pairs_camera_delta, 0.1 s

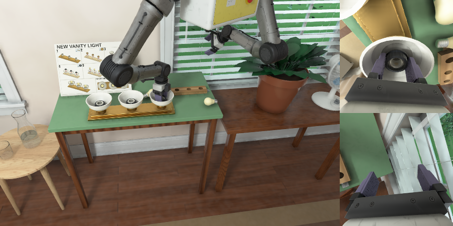R 236 -417 1542, -61 23 76, 5 -94 33, 94. L -46 -86 1356, -1 77 63, 45 -56 69, 49. Base. Camera 874, 2 -78 -63

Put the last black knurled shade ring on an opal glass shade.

R: position x=+1 y=+0 z=+0 | L: position x=+0 y=+1 z=+1 rotation rx=-0.6 ry=+22.9 rz=+18.7 grip=-10 | base forward=+0 left=+0 turn_left=+0.0
